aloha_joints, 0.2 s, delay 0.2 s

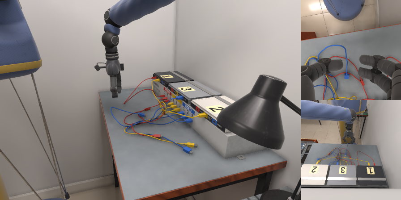R joints 90 51 -113 141 -75 -20 129, 447 -245 123, 3 0 -100, 65 76 1, 31, tips 0 -27 159, 15 27 160, -15 26 160. Torso joints 858. Camera -112 -1038 464, 66 66 -36, 70 -71 -1
[1.562, 0.892, -1.978, 2.466, -1.314, -0.353, 2.248, 0.21, 0.000, -0.027, 0.159, 0.015, 0.027, 0.160, -0.015, 0.026, 0.160, 0.858]

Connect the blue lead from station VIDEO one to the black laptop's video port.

[1.590, 0.949, -2.064, 2.323, -1.225, -0.371, 2.000, 0.21, 0.000, -0.028, 0.158, 0.015, 0.027, 0.160, -0.015, 0.027, 0.160, 0.859]
